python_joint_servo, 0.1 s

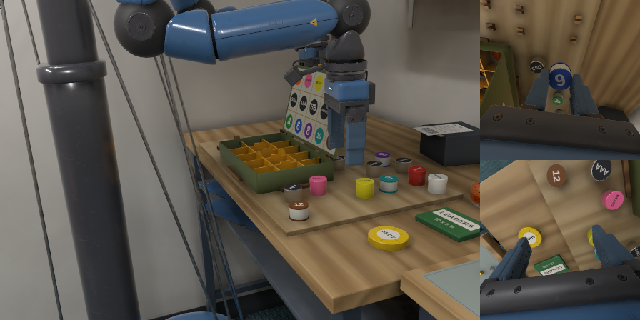R joints 15 -18 114 0 -96 -2, 315 -280 137, 0 0 -100, 22 97 0, 94. L joints -2 10 86 6 -97 -89, 502 179 150, 0 -10 -100, 100 -3 0, 34. Torso joints 837. Base. Camera -80 -958 376, 27 91 -31, 95 -31 -6
right.servo_j([0.265, -0.311, 1.985, -0.002, -1.677, -0.040])
right.gripper.move(0.094)
left.servo_j([-0.036, 0.182, 1.510, 0.099, -1.685, -1.552])
left.gripper.move(0.034)
torso.move(0.837)
base.move(0.000, 0.000, 0.000)

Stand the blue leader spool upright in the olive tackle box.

right.servo_j([0.265, -0.311, 1.986, -0.003, -1.677, -0.040])
left.servo_j([0.058, 0.110, 1.600, 0.137, -1.727, -1.646])
left.gripper.move(0.024)
